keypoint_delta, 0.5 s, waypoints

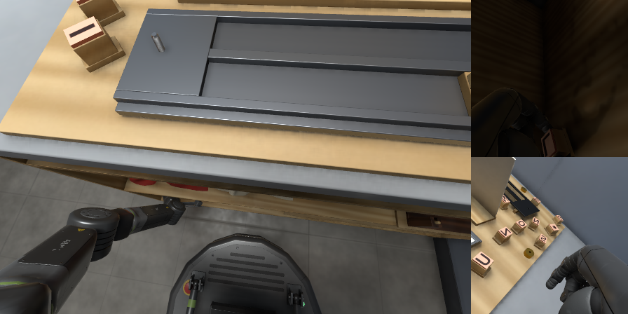R 401 32 60, -3 98 20, -10 -20 97, 25, tips 15 19 125, 15 74 125, 6 43 74, -10 40 66, -22 39 60. L -353 904 153, -38 92 3, 17 10 -98, 14, tips 15 -27 124, 15 -68 125, 6 -44 64, -10 -42 57, -22 -41 51. Base. Head 7 42. Camera 1007, -6 94 33, 100 6 0

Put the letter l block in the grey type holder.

R500500500500501496499499504t500500500i500499500m500500500r500501499l500500500 L497498483498499512502502485t500491497i501509498m500499499r500499499l500500500 B500500500
